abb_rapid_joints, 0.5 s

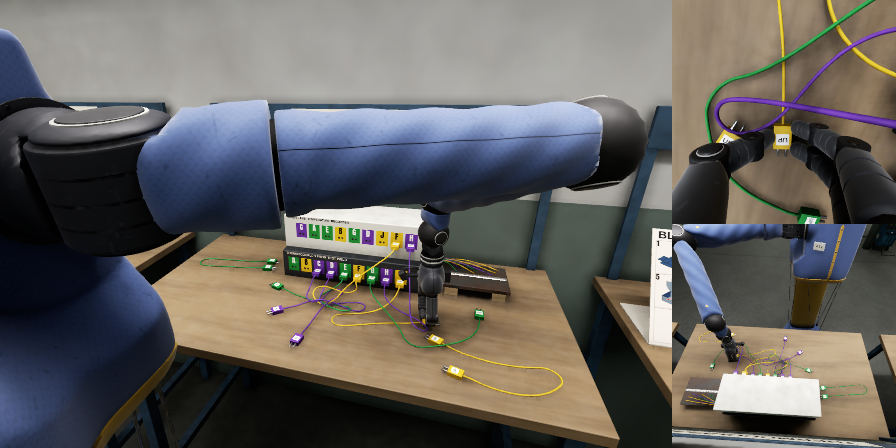R joints 96 65 -122 100 -63 -5 115, 677 -553 23, 3 -3 -100, 99 17 2, 19, tips 0 -23 176, 15 18 178, -15 19 178. Torso joints 814. Base. Camera -222 -562 667, 88 27 -38, 29 -96 -2
MoveAbsJ [96.3,65.1,-122.4,100.4,-62.8,-4.7,114.5], vmax, fine, tool0;
g_MoveTo 18.8;
Set_thumb [0.0,-22.9,176.2];
Set_index [15.2,18.1,177.9];
Set_middle [-15.2,18.8,177.6];
Set_torso [813.5];
Set_base [0.0,0.0,0.0];

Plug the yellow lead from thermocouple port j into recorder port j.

MoveAbsJ [102.2,67.0,-122.2,103.7,-67.1,-3.2,103.0], vmax, fine, tool0;
g_MoveTo 3.8;
Set_thumb [0.0,-2.4,168.2];
Set_index [15.2,1.6,172.0];
Set_middle [-15.2,3.9,172.2];
Set_torso [814.8];
Set_base [0.1,0.0,0.0];
